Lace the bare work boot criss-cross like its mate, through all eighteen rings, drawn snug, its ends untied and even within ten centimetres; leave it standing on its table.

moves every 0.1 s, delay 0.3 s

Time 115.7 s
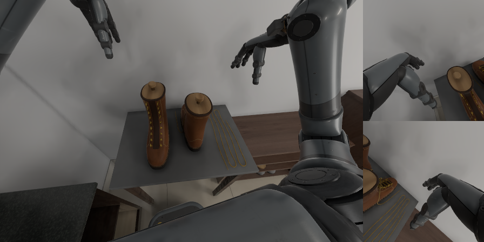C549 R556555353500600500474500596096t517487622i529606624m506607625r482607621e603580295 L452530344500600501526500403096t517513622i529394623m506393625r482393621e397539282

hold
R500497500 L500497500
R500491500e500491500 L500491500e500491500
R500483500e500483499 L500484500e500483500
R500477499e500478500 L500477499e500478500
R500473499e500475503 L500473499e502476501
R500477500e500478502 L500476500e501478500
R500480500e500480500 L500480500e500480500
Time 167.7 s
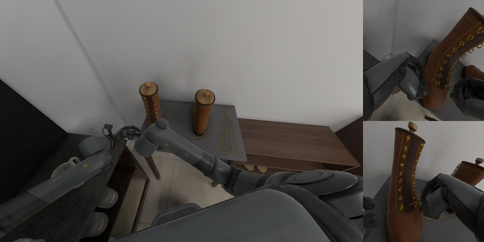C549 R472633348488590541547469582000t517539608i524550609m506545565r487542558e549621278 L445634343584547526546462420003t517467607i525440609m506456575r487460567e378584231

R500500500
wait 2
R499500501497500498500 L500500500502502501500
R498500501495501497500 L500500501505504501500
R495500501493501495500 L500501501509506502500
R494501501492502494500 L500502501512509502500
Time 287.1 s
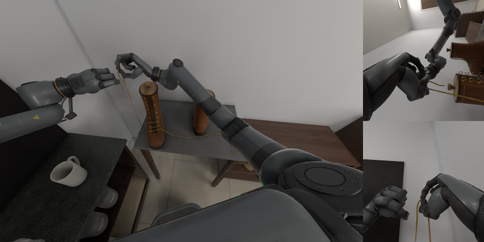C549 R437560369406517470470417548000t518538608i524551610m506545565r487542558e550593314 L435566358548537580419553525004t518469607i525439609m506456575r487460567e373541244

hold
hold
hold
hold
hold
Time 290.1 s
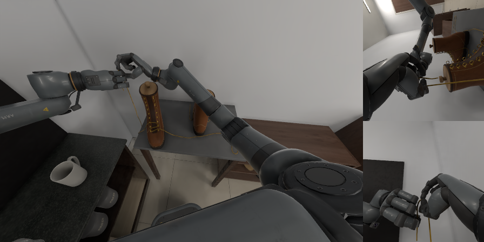C549 R437560369406517470470417548000t518538608i524551610m506545565r487542558e550593314 L439571365534542584406523527000t518465607i525443609m506456575r487460567e376539251

Lt500497500i500505499
Lt500496500i500506498
Lt500495500
Lt500499499i500502499
Lt500496497i500504497m500500499r500500498
Lt501495496i500505496m500500497r500500497
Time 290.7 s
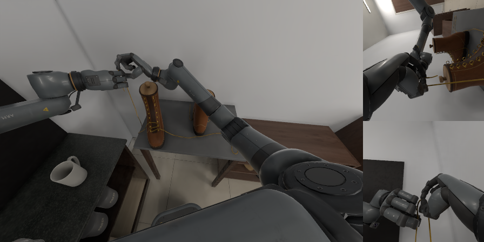C549 R437560369406517470470417548000t518538608i524551610m506545565r487542558e550593314 L439571365534542584406523527000t518462608i524448610m506456575r487460567e376539251

Lt501495497
Lm500500497r500500497
Lm500500497r500500497
L502499499m500500497
L504498498m500500497r500500497
L505497497m500500497
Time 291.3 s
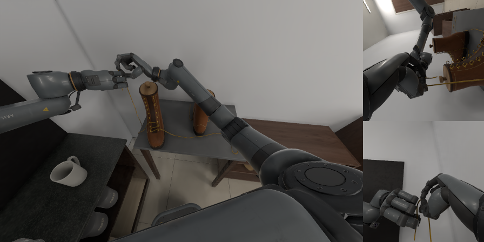C549 R437560369406517470470417548000t518538608i524551610m506545565r487542558e550593314 L439571365534542584406523527000t517461607i524450609m506456571r487460563e376539251

L505497496m500500497r500499498
L503497498r500499498
Lm500499498
L501500500r500499499
hold
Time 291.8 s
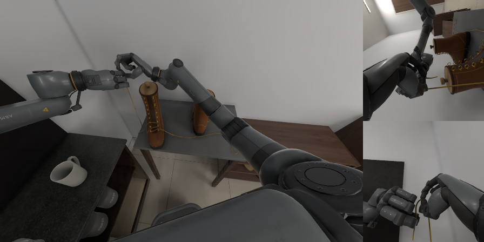C549 R437560369406517470470417548000t518538608i524551610m506545565r487542558e550593314 L441570364534542584406522527000t517461607i524450609m506456567r487459559e375538250

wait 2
Rt500505497i500497497
Rt500501498i500501498m500499504r500499504
Rt500496499i501507499m500500506r500499505
Rt500494500i501508500m500500506r500499506
Rt500494500i501508500m500500506r500499505
Rt500497500i501504500r500499504
Ri500501500
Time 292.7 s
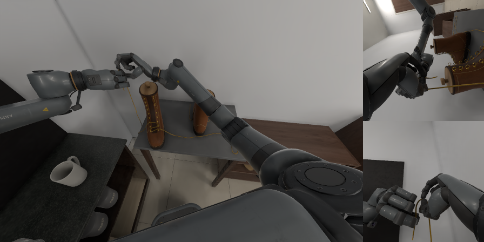C549 R437560369406517470470417548000t517538607i525554609m506544569r487541561e550593314 L441570364534542584406522527000t517461607i524450609m506455565r487458558e375538250

Rr500500501
hold
hold
R501500500500500499500
R503500501501500498500
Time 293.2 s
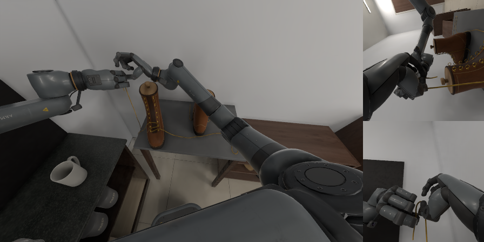C549 R437560369406517470470417548003t517532607i525561609m506544575r487540567e550593314 L441570364534542584406523527000t517461607i524450609m506455565r487458558e375538250

R508500502502500494500 L500500499
R514500504503500490500 L499502499500500499500
R517500506503500487500 L498507498500499496500
R516500505502500486500 L495515496499498492500
R511500504500500488500 L492522494498497488500
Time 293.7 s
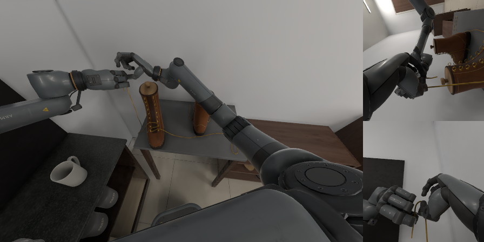C549 R439561370407522471466418547003t517532607i525560609m506544575r487540567e553591315 L441570364534542584406523527000t517461607i524450609m506455565r487458558e376538250

R506500502496501491500 L490527492497496484500
R503500500493502494500e514483504 L490529491497495482500e496522491
R502500499492502496500 L491528492497494482500
R502501499491502496500 L493526493496494483500
R502501499490502496500 L493525493496493483500
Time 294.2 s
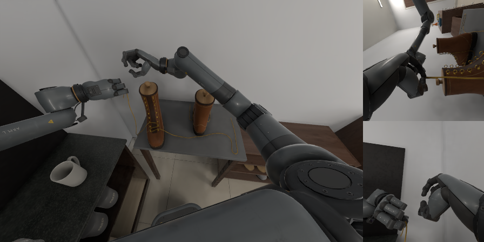C549 R446562372414541471450427547003t517532607i525560609m506544575r487540567e564580319 L438579362538539584411540522000t517461607i524450609m506455565r487458558e374547247

R503501499490503496500 L493523493496492483500
R504503496491504497500 L495522493495492484500
R505503495491505497500 L497521494495492484500
R506503495490505497500 L499521494495491485500
R508504494490505498500e518475499 L501521495495491485500e502517494
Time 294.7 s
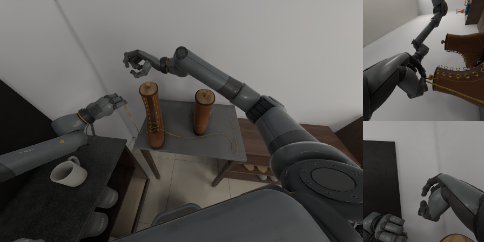C549 R447563371415542467447441561003t517532607i525560609m506544575r487540567e570572320 L433594358539532586427568507000t517461607i524450609m506455565r487458558e373559242

R509506493489505499500e518472498 L501521495494490485500
R511508491489506499500e519468496 L502520495494490485500
R513509489489507499500 L502519495494490485500
R515510487489507499500 L502518495494490486500
R517511486489507500500 L501518495494489486500
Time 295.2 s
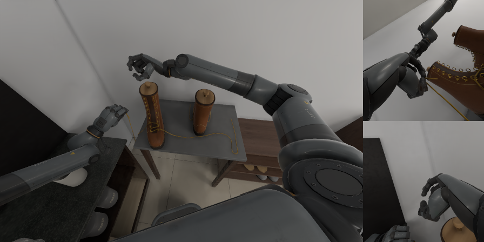C549 R451565368414538467452456576003t517532607i525560609m506544575r487540567e579560320 L433605355534531589451586489000t517461607i524450609m506455565r487458558e374569239

R520513485489508500500 L502517496494489486500
R523515483489509500500 L502517496493489487500
R525517482489509501500 L502516496493489487500
R527519480488509502500 L504514496493489487500
R526523482488509503500 L506512498492488487500e506512502
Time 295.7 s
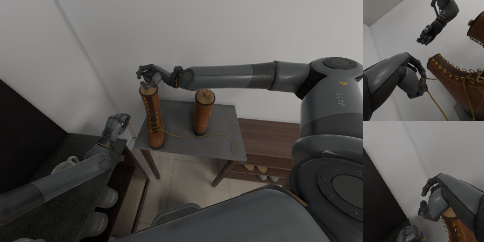C549 R459571361409532473464474590003t517532607i525560609m506544575r487540567e588540315 L433616353525533591480594471000t517461607i524450609m506455565r487458558e376579236

R523529487489510503500 L509507500492488487500
R519538496489511503500 L512503501493489487500
R514544505489511504500 L513501502492488488500
R509549512489510505500 L515498503492488488500
R507551515490510505500 L516496504492488488500
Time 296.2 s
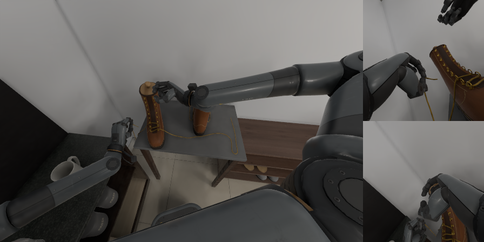C549 R473582353404523485483493598003t517532607i525560609m506544575r487540567e597536308 L435623351515541590511590457000t517461607i524450609m506455565r487458558e379586235

R506548515492510504500 L517495504492488488500
R504542513494508503500 L517495504492488489500
R501535510496505502500 L516496503492488489500
R499529508498503501500e488519506 L516496504493489490500
R498524506 L518496506494491492500
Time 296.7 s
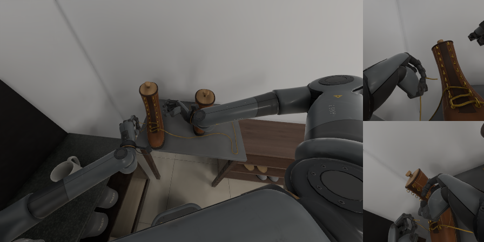C549 R479608359401513501502511599003t517532607i525560609m506544575r487540567e595552311 L443622353506552585542576451000t517461607i524450608m506455565r487458558e386594240

R497522505 L519498508496494495500
R498520505 L518499508497497497500e516507517
R498517504 L514499507499499499500e511503514
R498512502 L509500505
R499506501 L505500503
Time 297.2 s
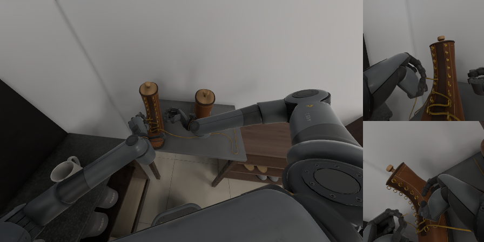C549 R479624363401511505507515599003t517532607i525560609m506544575r487540567e590563314 L452621355500561579562562452000t517461607i524450608m506455565r487458558e396602249

hold
hold
hold
hold
hold
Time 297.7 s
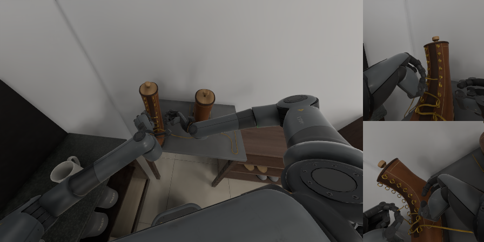C549 R478629365401511505507515599003t517532607i525560609m506544575r487540567e588567314 L457621358500562578563561452000t517461607i524450608m506455565r487458558e400603253

hold
hold
hold
hold
L500500500498498501500
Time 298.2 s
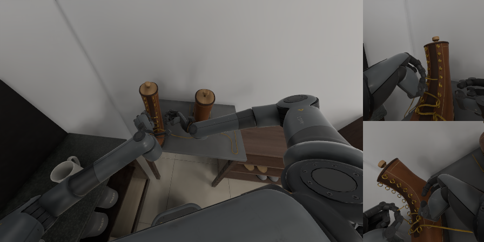C549 R478629365401511505507515599003t517532607i525560609m506544575r487540567e588567314 L457621358500562578563561452000t517461607i524450608m506455565r487458558e400603253

L499500499495496501500
L498500500492493502500
L497500500489490504500
L497500500487489505500e522510510
L497500500487488505500e529516505
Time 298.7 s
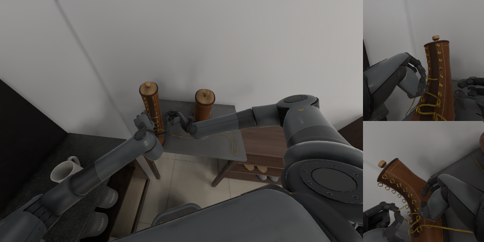C549 R478629365401511505507515599003t517532607i525560609m506544575r487540567e588567314 L456621357497565576564560451000t517461607i524450608m506455565r487458558e401604254

L497501501489489504500e530516503
L498502502491492504500e526512503
L499504504494495502500e519508502
L499505505497497501500e513506500
L500505505e510505498
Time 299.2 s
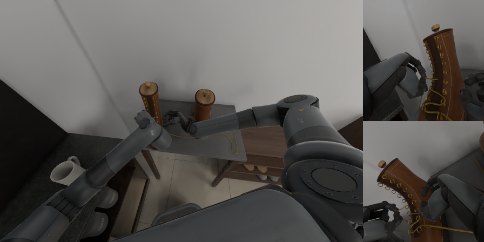C549 R478629365401511505507515599003t517532607i525560609m506544575r487540567e587567314 L454622357478578558569554452000t517461607i524450608m506455565r487458558e413609258

L500503503e508505496
L501501501e506505495
Le505505495
L500500500
R500500500
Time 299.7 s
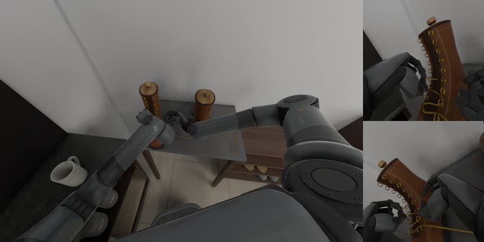C549 R478629365401511505507515599003t517532607i525560609m506544575r487540567e587567314 L454624359473581552570553453000t517461607i524450608m506455565r487458558e421613258

hold
hold
L500500499501499498500
L500502499501497495500
L500504499501495492500
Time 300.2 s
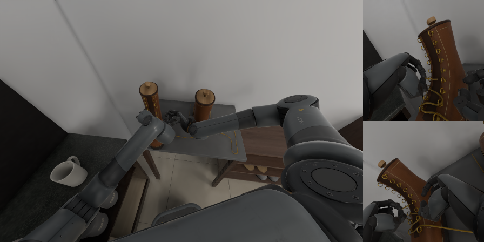C549 R478629365401511505507515599003t517532607i525560609m506544575r487540567e587567314 L454624359473581552570553453000t517461607i524450608m506455565r487458558e422614257

L500505498501494490500
L500504499501496492500
L501503500501498495500
L501502501
hold
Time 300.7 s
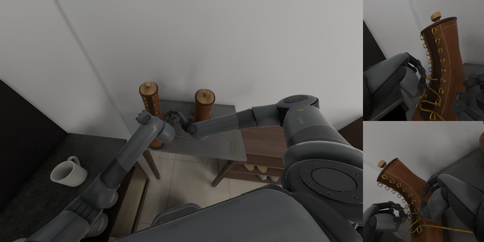C549 R478629365401511505507515599003t517532607i525560609m506544575r487540567e587567314 L454626359479583552579546458000t517461607i524450608m506455565r487458558e425616255

hold
hold
hold
hold
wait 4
R500499500502501499500 L501500500500500499500
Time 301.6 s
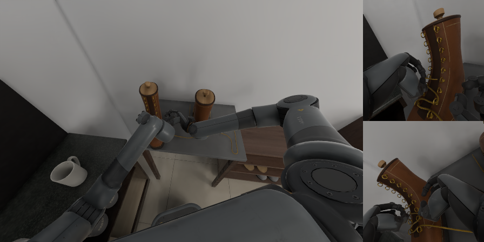C549 R478629365401511505507515599003t517532607i525560609m506544575r487540567e587567314 L454627359482583552581543460000t517461607i524450608m506455565r487458558e426616255

R500499500505501497500 L501500500500501498500
R499499500510501495500 L502501501500502498500
R499498500514501493500 L502501502501502498500
R499498500515502492500 L503501502501502498500
R500498500516502492500 L504501502
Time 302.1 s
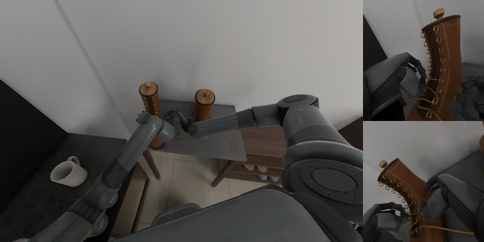C549 R478629365401513507508511599003t517532607i525560609m506544575r487540567e587567314 L455627359483584552582541460000t517461607i524450608m506455565r487458558e426616255

R500497500517502492500 L504501502
R499497500517502492500 L504500503
R499498500517502492500 L504500503500501499500
R499498500517502492500 L504501503
R499498500517502492500e494500503 L505501504500502498500
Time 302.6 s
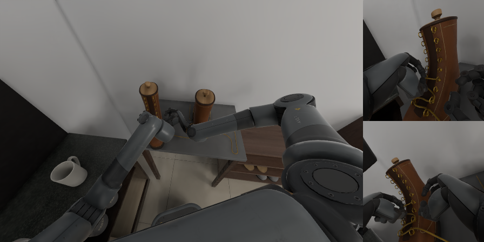C549 R478628365404525515511481598003t517532607i525560609m506544575r487540567e586567315 L456627360487584553581540458000t517461607i524450608m506455565r487458558e426616255

R499498500516502492500 L506501504501502498500i500504498
R499499500516502492500 L505502504501502498500m500500501r500500501
R499499500517502492500 L504502504500502498500t500497499i500503499m500501502
R499499500517502492500 L503501503500502498500m500501503r500501502
R499499500516502492500
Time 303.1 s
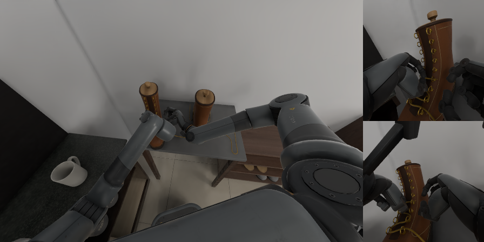C549 R478628366410534528508450586003t517532607i525560609m506544575r487540567e583568316 L459628362490584554581538456000t517461607i524450608m506455565r487458558e428616256

R499499500516502492500 L501501501
R500499500514502493500 L501501501r500500501
R500499500510501495500
R500499501507501497500e497499502
hold
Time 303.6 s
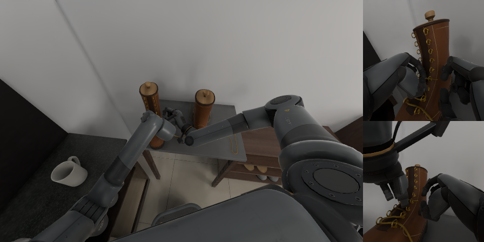C549 R478627366418537543501425567003t517532607i525560609m506544575r487540567e581570317 L461628363494584554581536454000t517461607i524450609m506456568r487459560e428616256

R500500500501500500500 Lt501497499i500504498r500500499
L500501501500500500500t501496498m500500499
Lm500499498r500499498
Li500504497
hold
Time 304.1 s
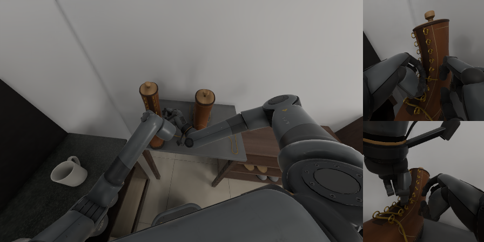C549 R478627366420537548497418557003t517532607i525560609m506544575r487540567e580570317 L461628363494584554581536454000t517460607i524450609m506456568r487459560e428616256

Lm500500499r500500499
hold
R499501501499500500500t500501500i500499500
R497501501496499500500t500503499i500497499m500500498r500500498
R493500501492499501500t500501500i500499500m500500501r500501500
R490500502489499502500t500503499i500498499m500500499r500500499
R488502502488498502500t500499501i500501501m500500501r500500501
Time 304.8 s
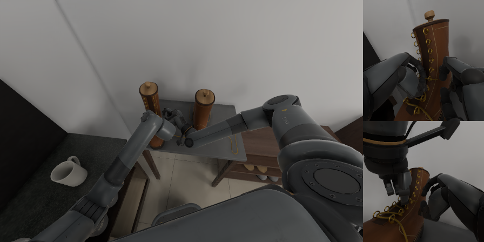C549 R477627366420537547497419559003t517533607i525560609m506544575r487540567e580570317 L461628363494584554581536454000t517460607i524450609m506455566r487458558e428616256

R488504503490498501500
R489504503494499500500
R491504504497500500500
R494503504
R497502502
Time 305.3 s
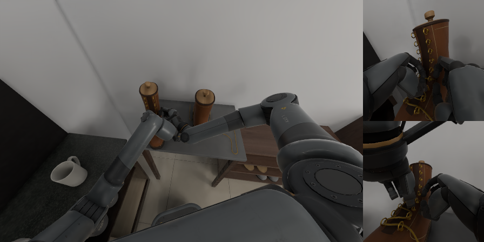C549 R471628367418542538498431572001t517534608i525559609m506544574r487540566e578569319 L461628363494584554581536454000t517460607i524450609m506455565r487458558e428616256

R499501501
hold
hold
hold
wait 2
Rt500505500i500495500
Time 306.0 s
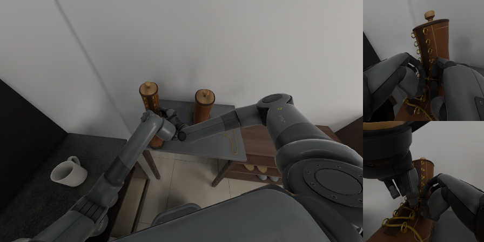C549 R469629368418543537498432573002t517533608i525559609m506544575r487540567e576570319 L461628363494584554581536454000t517460607i524450609m506455565r487458558e428616256

hold
Rt500505500i500494500
Rt500504500i500494500
Ri500495499
Rt500504499i500494498
Rt500506499i500494498
Rt500502498i500497498
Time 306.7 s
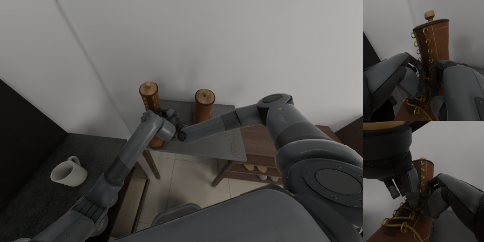C549 R469629368418543537498432573000t517538608i524553610m506544575r487540567e576570319 L461628363494584554581536454000t517460607i524450609m506455565r487458558e428616256

Rt501505497i500495497m500500498r500500498
Rt501504497i500496497m500500497r500500497
hold
Rm500500497r500500497
Rm500500497
Rr500501498
R501500500
R502500500
R504500501
R504500502
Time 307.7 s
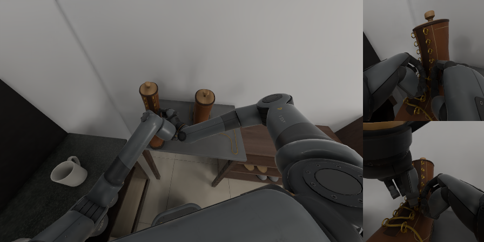C549 R469629368418543537498432573000t517538608i524551610m506544569r487541562e576570319 L461628363494584554581536454000t517460607i524450609m506455565r487458558e428616256

R504500502 L500501500
R504500502i500495497m500500499r500500499
Rt501505497m500500498r500500498
Rt501506497
Rm500500498r500501498
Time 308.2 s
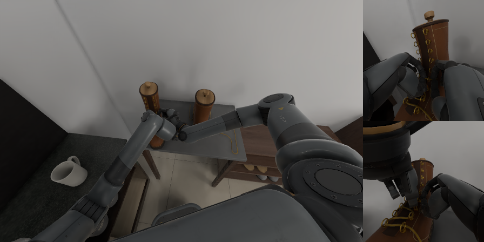C549 R470629368417543537498432573000t517538608i524551610m506544569r487541561e576570319 L461628363494584554581536454000t517460607i524450608m506455565r487458558e428616256

Rm500501498
hold
Rt500506497r500500499
L500500500500500500500
hold
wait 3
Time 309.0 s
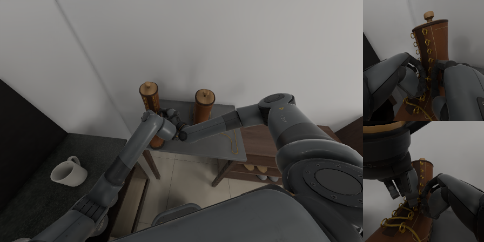C549 R470629368418543537498432573000t517538608i524551610m506545566r487542558e577570319 L462628363494584554581536453000t517460607i524450609m506455565r487458558e428616256

Lt501497499i500503498m500500501r500500501
Lt501501500i500498500m500501504r500501504
Lt501504500i501493500m500501508r500502507
Lt501505500i501492500m500501508r500502507
Lt501505500i501493500m500500506
Lt500504501i501494501
Lt499504501
Li500495501
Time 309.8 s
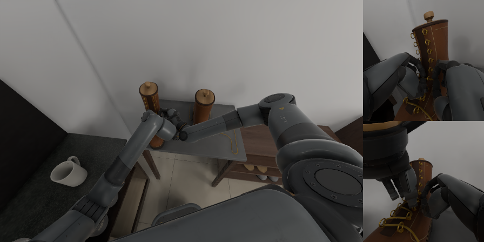C549 R471629369418543537498432573000t517539608i524551609m506545566r487542558e577570319 L461628363494584554581536454000t518463607i525445608m506457573r487460565e428616256

hold
L498501501t499502501
L498499500
R501500500 L499496497t499499500i500500499m500500499
R503499500 L497493493t500498500i500501500
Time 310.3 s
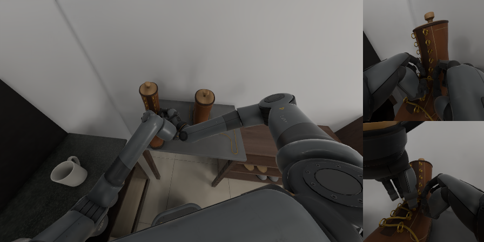C549 R471629369418543537498432573000t517539608i524551609m506545566r487542558e577570319 L461628363494584555581536454002t518466607i525440609m506457575r487460566e428616256

R506498499 L495491489t500499500
R511496499 L489491486t500501500
R515495499 L481495485m500500501e494507480
R515496500 L478499487i500499500e498509476
R513496500 L480501489
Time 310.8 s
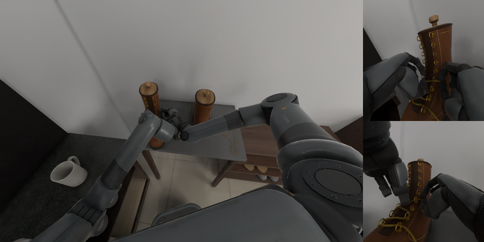C549 R473628368418543537498432573000t517539608i524551609m506545566r487542558e578569318 L460625359494584554581536454001t517466608i525440609m506456574r487460566e427617254

R509497500 L486501493
R504499500 L493501497
hold
hold
hold
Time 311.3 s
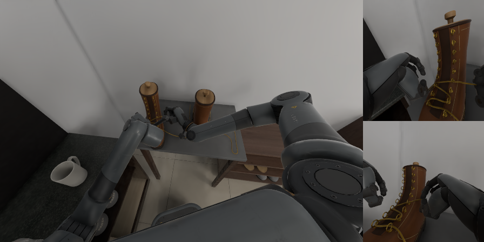C549 R479626368418543537498432573000t517539608i524551609m506545566r487542558e584566317 L450624354494584554581536454003t517467608i525440609m506457575r487460566e423619245

R500500500
L500499500
R501499499501500500500 L501497500502499500500
R502498496502500499500 L502495500505500499500
R505495491504499498500 L504491500509500497500
R507490487507498498500 L505487500513500496500
R509485483511498497500 L506485501515501496500
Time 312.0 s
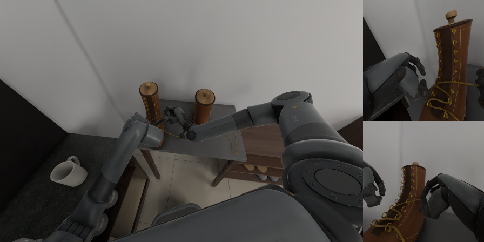C549 R480626368418543537498432573000t517539608i524551609m506545566r487542558e584566316 L450624354494583555581536455003t517467608i525439609m506457575r487460566e423619244

R510482480514497496500 L507484502516502495500
R510479480516496495500e512487494 L507484502516502495500
R509476482518496495500e512485494 L507483501516502495500
R508474484518496495500e513486492 L506483502516503494500
R507473486518496495500e513486491 L506484502515504493500
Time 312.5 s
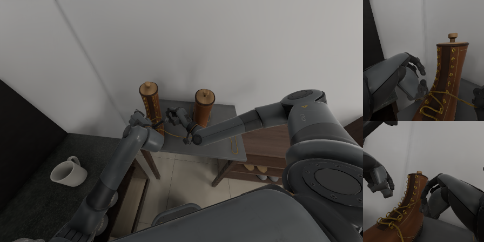C549 R484620361419541541491421561000t517539608i524551609m506545566r487542558e590562313 L453616355500568573583540462003t517467608i525439609m506457575r487460566e422621240

R505472488518496495500e513484491 L506484502515505493500
R504471490518495495500e512483491 L506484503514506494500
R504471494517495495500e509483492 L506484503513507494500
R503470496517496495500 L506484503513507493500
R501469498518496495500 L506484503512507492500
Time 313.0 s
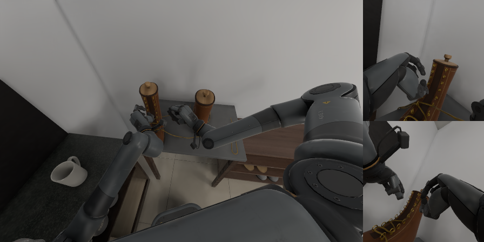C549 R488606352420535549478407531000t517539608i524551609m506545566r487542558e597554309 L457607357513544589586540468003t517467608i525439609m506457575r487460566e421621236

R500468500518496495500 L506483503512508493500
R500469504517496495500 L506483503511509493500
R499469506517496495500 L505484503510509493500
R497468509518496495500 L505484504509509492500
R496468511518496495500 L506483504509510492500
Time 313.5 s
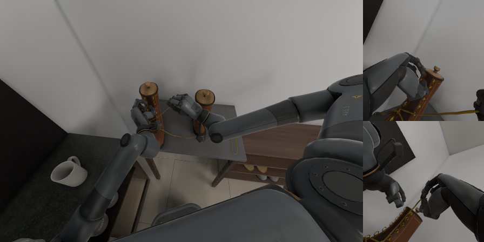C549 R489588351420527553467406497000t517539608i524551609m506545566r487542558e602545304 L461597359529519594587536465003t517467608i525439609m506457575r487460566e418620234

R496469515517496495500 L506483504508511493500
R495469517517496495500e496489502 L506483504507511493500
R493470521518497494500e493489505 L505483504506511493500
R492470523518497494500e490491508 L505483504505512493500
R492471525517496495500e488492510 L506483505505512493500
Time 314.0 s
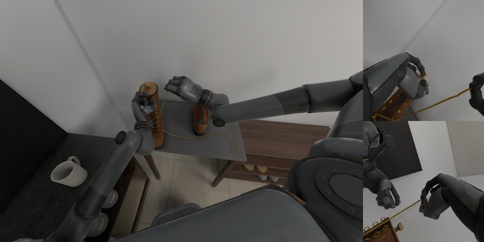C549 R487571356418518554459416465000t517539608i524551609m506545566r487542558e604539301 L465587360548498588584531455003t517467608i525439609m506457575r487460566e416619236

R492472525516497496500 L506484504504511494500
R493477521513498496500 L504487503502509495500
R495484514509498497500 L503490502502506496500
R498491507505499499500 L502495501501503498500
L501498500
